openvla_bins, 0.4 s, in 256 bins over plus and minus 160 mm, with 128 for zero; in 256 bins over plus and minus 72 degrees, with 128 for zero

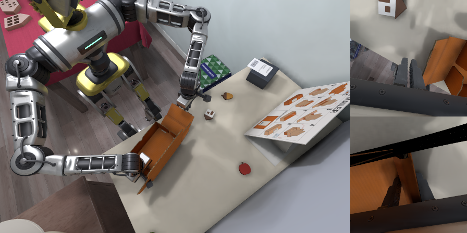R -144 249 760, 5 41 91, -59 75 -30, 32. L 62 -47 803, 5 42 91, -59 74 -31, 6. Base. Camera 800, -5 -42 -91

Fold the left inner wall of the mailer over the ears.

128 128 128 128 128 128 72 107 145 100 128 128 128 19 128 128 128
